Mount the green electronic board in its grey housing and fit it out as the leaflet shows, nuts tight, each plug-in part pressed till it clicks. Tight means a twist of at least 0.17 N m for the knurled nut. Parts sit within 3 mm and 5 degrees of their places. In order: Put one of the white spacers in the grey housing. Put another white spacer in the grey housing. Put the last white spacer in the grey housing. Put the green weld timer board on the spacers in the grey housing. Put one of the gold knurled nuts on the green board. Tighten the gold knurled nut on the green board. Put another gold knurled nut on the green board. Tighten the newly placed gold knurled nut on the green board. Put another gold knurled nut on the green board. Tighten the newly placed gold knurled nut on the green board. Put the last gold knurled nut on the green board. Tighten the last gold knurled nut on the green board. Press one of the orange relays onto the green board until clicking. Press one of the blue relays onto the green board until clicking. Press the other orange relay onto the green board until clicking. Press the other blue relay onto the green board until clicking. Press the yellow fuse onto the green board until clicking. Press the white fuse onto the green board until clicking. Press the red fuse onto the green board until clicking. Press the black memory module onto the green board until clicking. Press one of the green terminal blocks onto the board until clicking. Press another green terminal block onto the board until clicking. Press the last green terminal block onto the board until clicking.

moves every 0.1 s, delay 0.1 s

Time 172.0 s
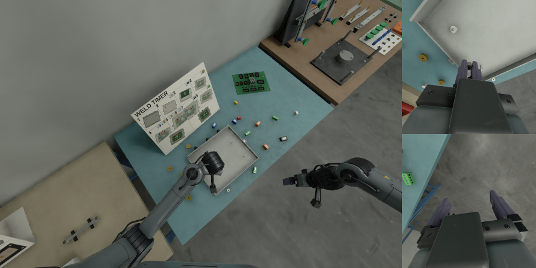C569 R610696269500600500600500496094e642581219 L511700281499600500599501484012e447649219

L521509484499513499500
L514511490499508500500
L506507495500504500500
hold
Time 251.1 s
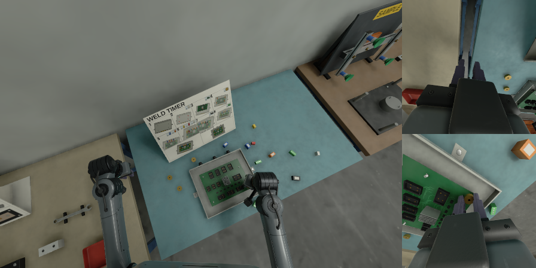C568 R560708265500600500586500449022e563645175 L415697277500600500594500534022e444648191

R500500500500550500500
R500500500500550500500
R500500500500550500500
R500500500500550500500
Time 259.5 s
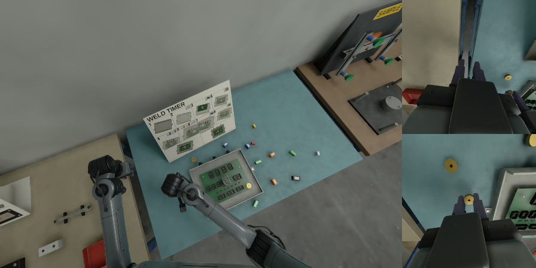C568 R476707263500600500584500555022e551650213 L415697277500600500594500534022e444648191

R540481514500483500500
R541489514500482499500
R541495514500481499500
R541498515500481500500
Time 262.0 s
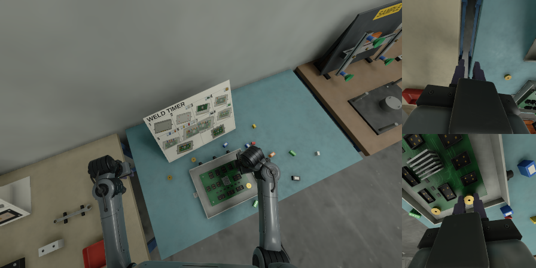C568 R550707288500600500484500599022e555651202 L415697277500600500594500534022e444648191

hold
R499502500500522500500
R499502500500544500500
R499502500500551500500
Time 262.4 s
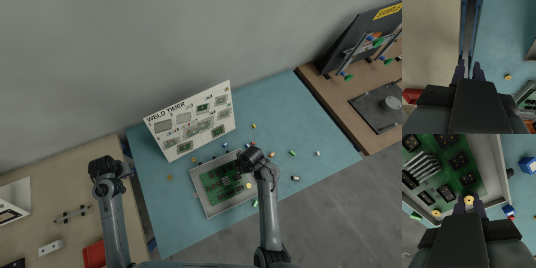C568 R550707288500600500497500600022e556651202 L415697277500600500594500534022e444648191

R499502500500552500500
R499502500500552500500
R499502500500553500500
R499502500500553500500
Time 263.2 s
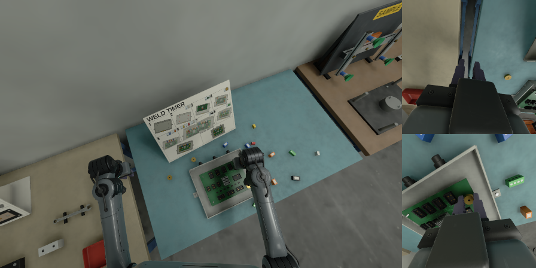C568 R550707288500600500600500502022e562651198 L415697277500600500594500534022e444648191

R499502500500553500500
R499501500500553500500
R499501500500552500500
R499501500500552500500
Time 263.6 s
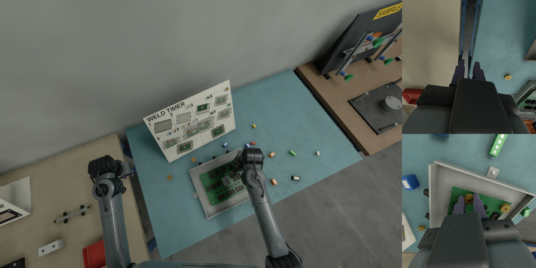C568 R550707288500600500571500430022e565651199 L415697277500600500594500534022e444648191

R499501500500552500500
R499501500500553500500
R499501500500553500500
R499501500500552500500
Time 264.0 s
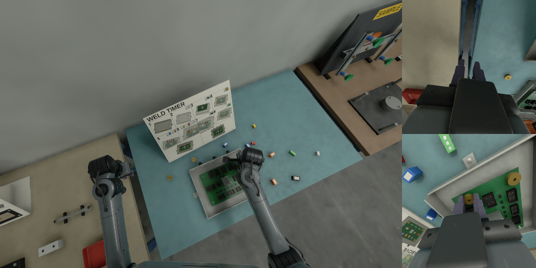C568 R550707288500600500500500400022e567651202 L415697277500600500594500534022e444648191

R499501500500552500500
R499501500500552500500e502500508
R499501500500552500500
R499501500500553500500
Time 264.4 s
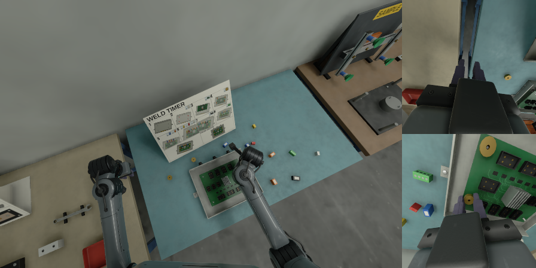C568 R550707288500600500436500423022e569651206 L415697277500600500594500534022e444648191

R499501500500553500500
R499501500500552500500e501500506
R499501500500548500514
R499501500500530500509e499500501
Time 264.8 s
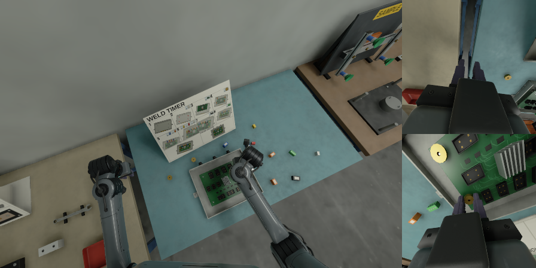C568 R550707288500600500400500502022e571650210 L415697277500600500594500534022e444649191

R499501500500511500500
hold
hold
hold
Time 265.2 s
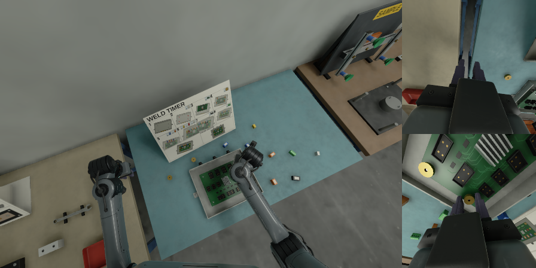C568 R550708288500600500404500529031e571650211 L415697277500600500594500534022e444648191

R500500500500496500500
R500499500500477500500
R500499500500456500500
R500499499500447500500
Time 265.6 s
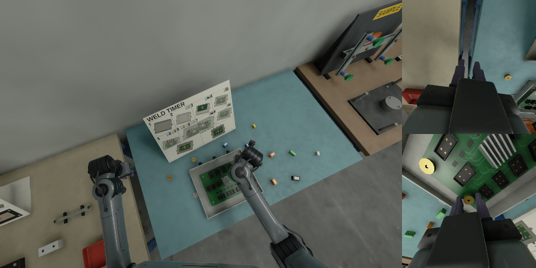C568 R550707288500600500401500514031e570650210 L415697277500600500594500534022e444648191

R500499500500446500500
R500500500500446500500
R500500500500447501500
R500500500500447501500
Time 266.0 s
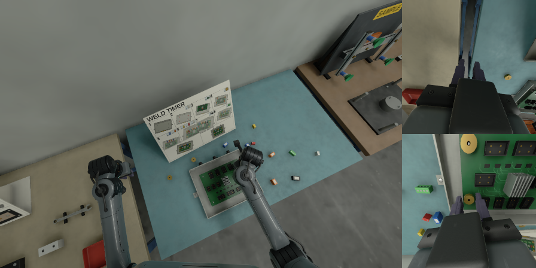C568 R550707288500600500423500437031e569651205 L415697277500600500594500534022e444648191

R500500500500446500500
R500500500500446500500
R500500500500446500500
R500500500500446501500
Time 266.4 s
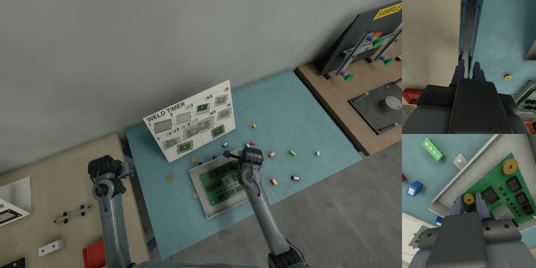C568 R550707288500600500494500400031e566651201 L415697277500600500594500534022e444648191

R500500500500447501500
R500500500501447500500
R500500500501446500500
R500500500500446500500
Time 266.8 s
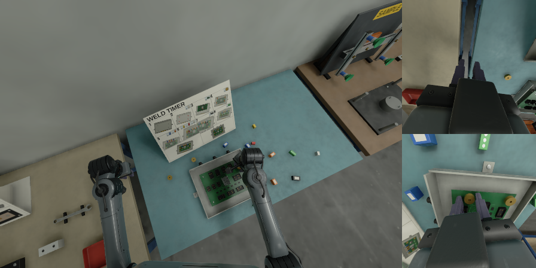C568 R550707288500600500570500428031e564651198 L415697277500600500594500534022e444648191

R500500500500447500500
R500500500500447500500
R500500500500446500500
R500500500500446500500
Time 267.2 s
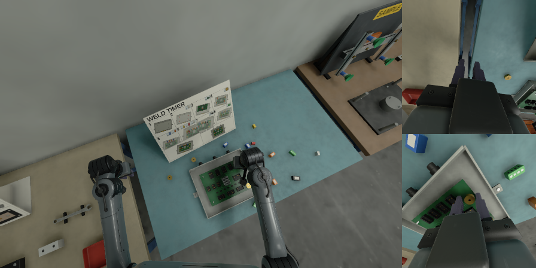C568 R550707288500600500600500493031e561651198 L415697277500600500594500534022e444648191

R500500500500446500500
R500500500500446500500
R500500500500446500500
R500500500500447499500
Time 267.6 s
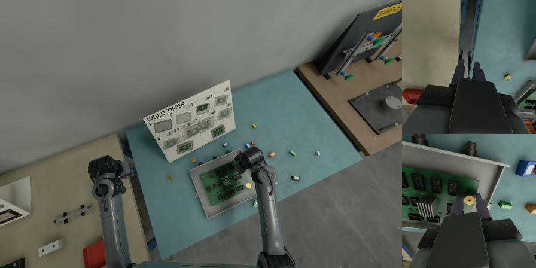C568 R550707288500600500564500577031e557651200 L415697277500600500594500534022e444648191

R500500500500447499500
R500500500499446500500
R500500500499446500500e487499515
R500500501500447500500
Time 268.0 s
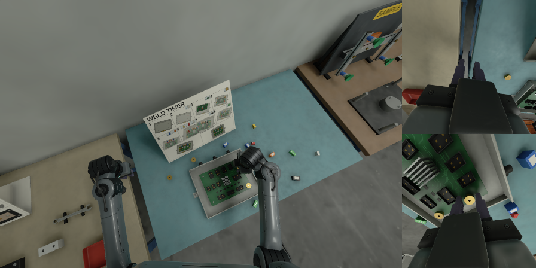C568 R550707287500600500487500599031e554651204 L415697277500600500594500534022e444648191

R500500500500447500500e496499506
R500500500500446500500e498500501
R500500499500446500500e499500500
R500500500500446500500e500500500
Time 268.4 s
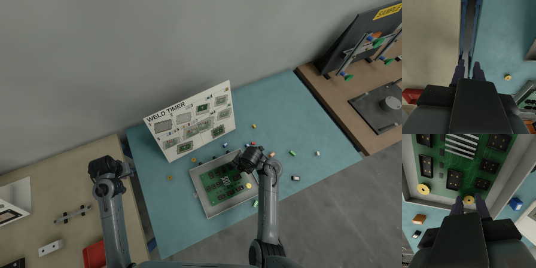C568 R550707288500600500418500557031e552650207 L415697277500600500594500534022e444649191

R500500500500446500500e500500500
R500501500500446500500e500500501
R500501500500450500500e499500502
R500500500500469500500
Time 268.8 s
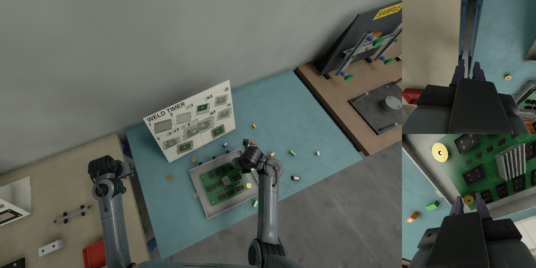C568 R550707288500600500402500478031e552650207 L415697277500600500594500534022e444648191

R500500500
R500500500500499500500
hold
R500500500500500500482
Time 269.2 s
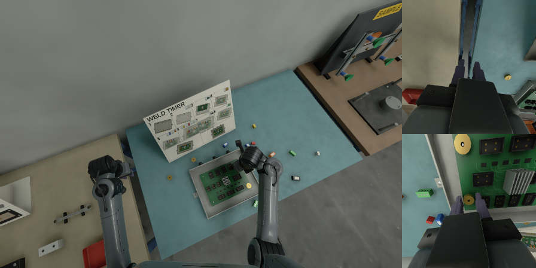C568 R550707288500600500412500452031e551650208 L415697277500600500594500534022e444648191

hold
hold
hold
R499500500
hold
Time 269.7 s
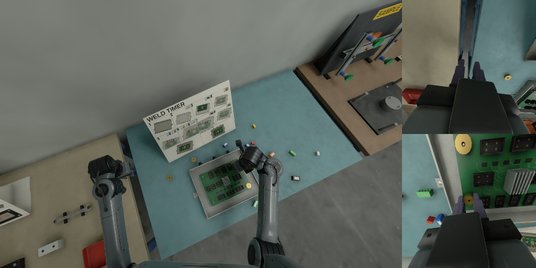C568 R550708288500600500412500452022e551650208 L415697277500600500594500534022e444648191

R499500500500504500500
R499500500500523500500
R499500500500544500500
R499500500500553500500
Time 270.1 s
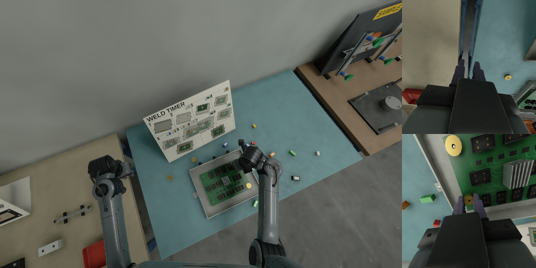C568 R550708288500600500406500466022e552650207 L415697277500600500594500534022e444648191

R499500500500554500500
R499500500500554500500
R499500500500554500500
R499500500500555500500
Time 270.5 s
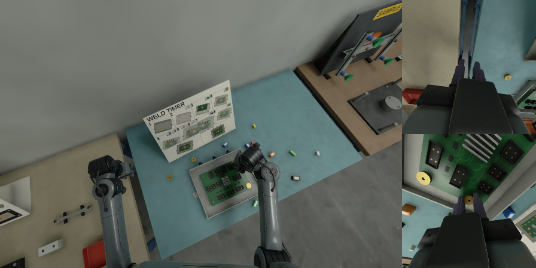C568 R550708288500600500416500554022e555651203 L415697277500600500594500534022e444648191

R499500500500555500500
R499500500500554500500
R499500500500554500500
R499500500500554500500
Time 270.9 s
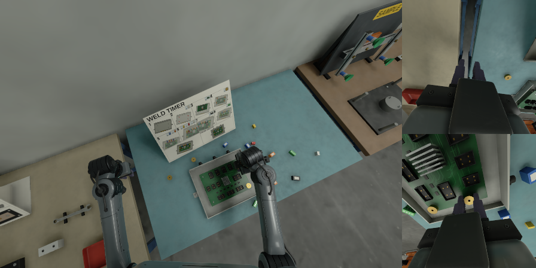C568 R550708288500600500474500597022e559651199 L415697277500600500594500534022e444648191

R499500500500554500500
R499500500500554500500
R499500500500554500500
R499500500500554500500
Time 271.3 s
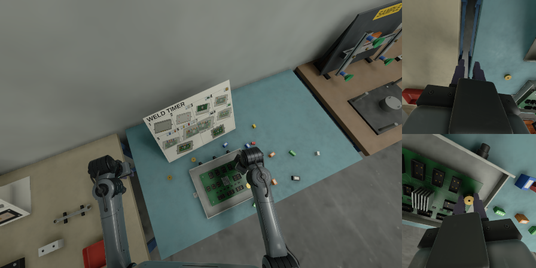C568 R550708288500600500562500578022e561651198 L415697277500600500594500534022e444648191

R499500500500554500500
R499500500500553500500
R499500500500554500500
R499500500500554500500
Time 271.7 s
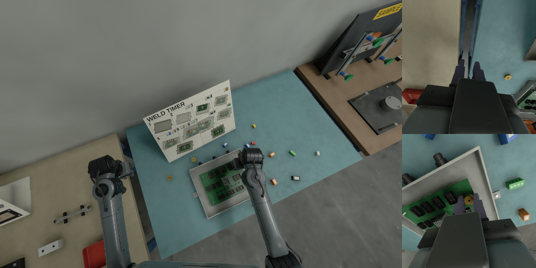C568 R550708288500600500600500507022e564651199 L415697277500600500594500534022e444648191

R499500500500554500500
R499500500500553500500
R499500500500553500500
R499500500500554500500e507500513
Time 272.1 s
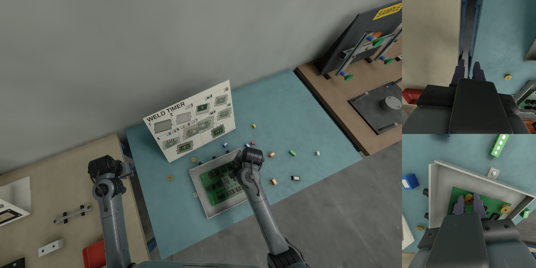C568 R550708288500600500572500431022e566651201 L415697277500600500594500534022e444648191

R499500500500554500500
R499500500500554500500
R499500500500554500500
R499500500500554500500
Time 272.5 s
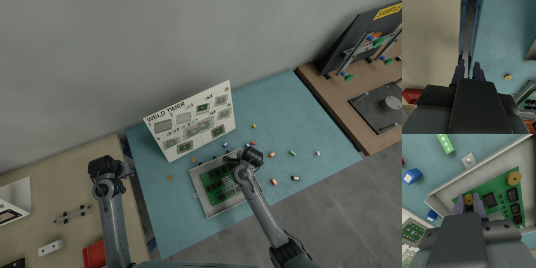C568 R550708288500600500498500400022e569651207 L415697277500600500594500534022e444648191

R499500500500554500500e502499507
R499500500500554500500e500499501
R499500500500554500500e499500500
R499500500500554500500e500500499
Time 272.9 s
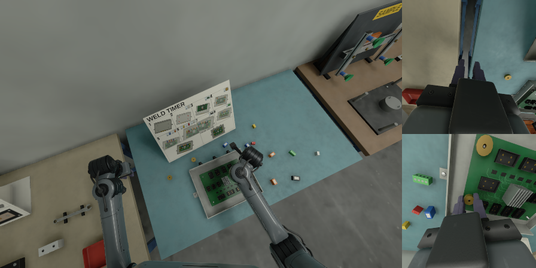C568 R550708288500600500425500434022e570650210 L415697277500600500594500534022e444648191

R499500500500554500500e500500499
R499500500500554500500e501500502
R499500500500550500515e501500503
R499500500500531500509
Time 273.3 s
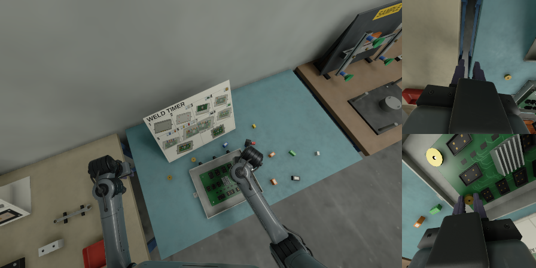C568 R550708288500600500401500511022e570650210 L415697277500600500594500534022e444648191

R499500500500510500500
hold
R500500500500496500500
R501499500500477500500
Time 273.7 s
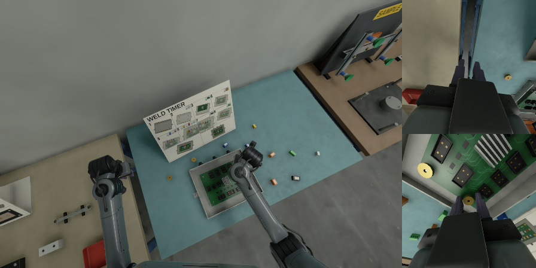C568 R550708288500600500404500528031e570650211 L415697277500600500594500534022e444648191

R501498500500457500500
R500499500500448500500
R500499500500446500500
R500500500500446500500
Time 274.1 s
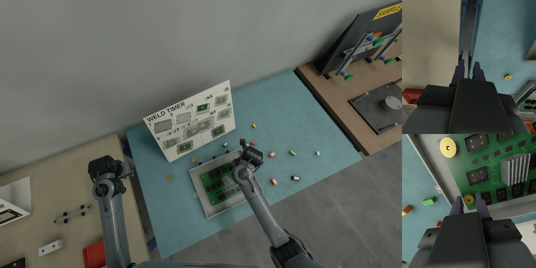C568 R550707288500600500407500464031e570651207 L415697277500600500594500534022e444648191

R500500500501446501500
R500500500500446501500
R500500500500446500500
R500500500500446500500
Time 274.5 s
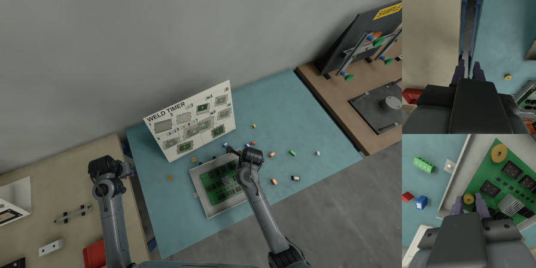C568 R550707288500600500464500407031e567651202 L415697277500600500594500534022e444648191

R500500500500446500500
R500500500500447500500
R500500500500447501500
R500500500500446501500
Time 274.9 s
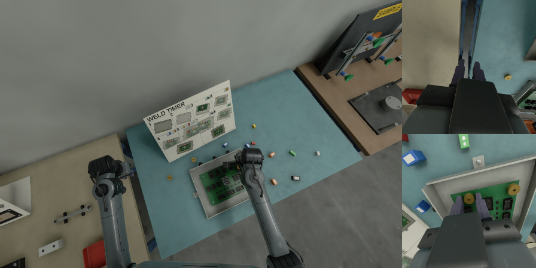C568 R550707288500600500545500410031e565651199 L415697277500600500594500534022e444648191

R500500500500446500500
R500500500500447500500
R500500500500447500500
R500500500500446500500
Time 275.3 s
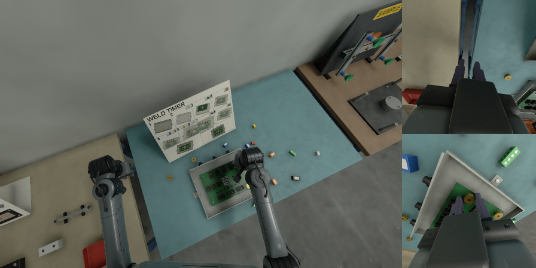C568 R550707288500600500596500472031e562651198 L415697277500600500594500534022e444648191

R500500500500446500500
R500500500500446500500
R500500500500446500500
R500500500500446500500e489500509
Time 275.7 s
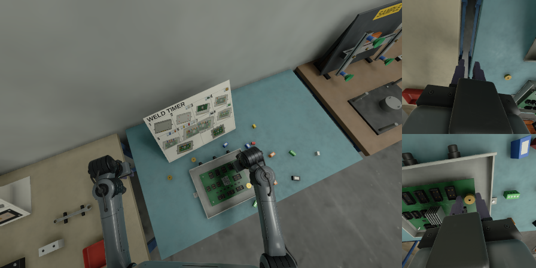C568 R550707288500600500585500553031e559651199 L415697277500600500594500534022e444648191

R500500500500447500500
R500500501500447500500
R500500500499446500500
R500500500499446500500
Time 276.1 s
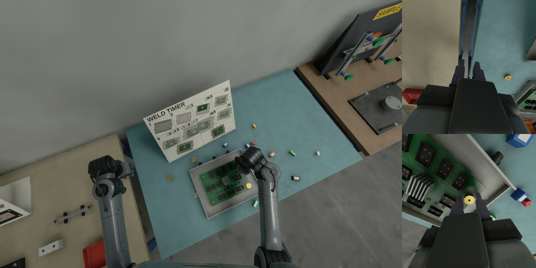C568 R550708288500600500518500598031e556651202 L415697277500600500594500534022e444648191

R499500500500446500500
R500500500500446500500e494500508
R501500500500447500500e496500504
R500500500500447500500e498500501
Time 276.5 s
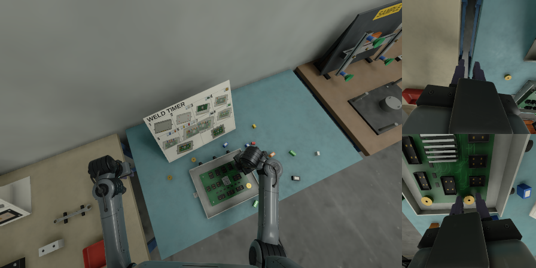C568 R550707288500600500439500580031e552650207 L415697277500600500594500534022e444648191

R499500500500446500500e500500500
R500500500500446500500e500500500
R500500500500446500500e501500500
R500500500500446500500e500500501
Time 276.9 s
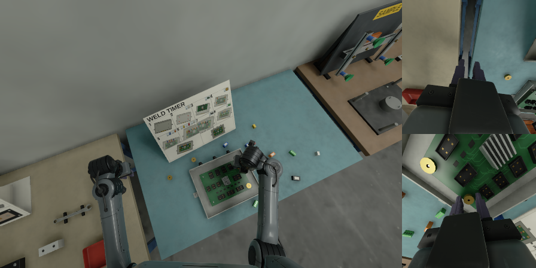C568 R550707288500600500400500509031e552650207 L415697277500600500594500534022e444648191

R500501500500450500500e500500502
R500501500500469500500
R500500500500489500500
hold
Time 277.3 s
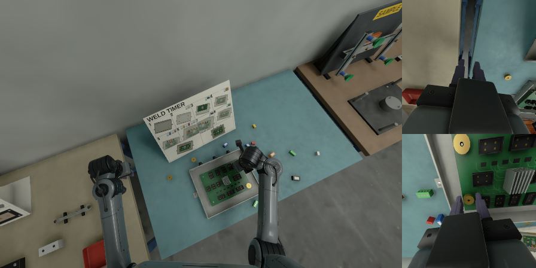C568 R550708288500600500412500452031e552650208 L415697277500600500594500534022e444648191

hold
R500500500500501500482
hold
hold
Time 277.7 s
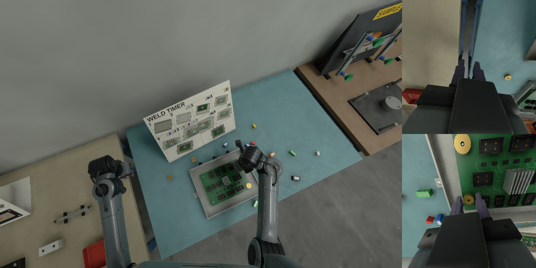C568 R550708288500600500412500452031e551650208 L415697277500600500594500534022e444648191

hold
R499500500
hold
R499500500500504500500
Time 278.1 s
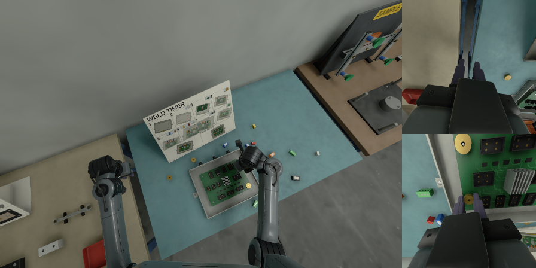C568 R550708288500600500412500452022e551650208 L415697277500600500594500534022e444648191

R499500500500523500500
R499500500500543500500
R499500500500552500500
R499500500500554500500
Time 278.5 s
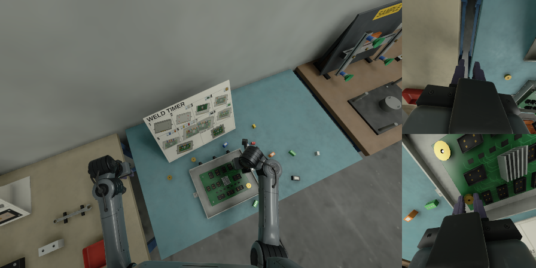C568 R550708288500600500400500495022e553651206 L415697277500600500594500534022e444648191

R499500500500555500500
R499500500500555500500
R499500500500554500500
R499500500500554500500
